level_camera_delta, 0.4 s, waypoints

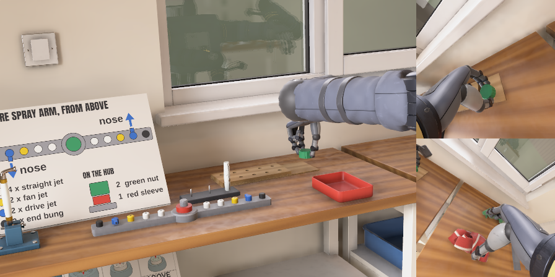R 660 263 1506, 0 100 0, -18 0 98, 96, tips 15 -12 123, 21 106 124, 4 106 125, -13 107 122, -28 104 102. L 256 456 1610, -1 100 1, 55 1 -83, 32, tips 15 -23 124, 24 -69 126, 6 -71 125, -10 -40 60, -21 -40 55. Base. Camera 1314, -1 24 97, 100 6 0

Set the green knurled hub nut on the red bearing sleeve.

R500500500 L451471435500478500485t501483496i499510498m500508498r500499497l500500498 B500500500
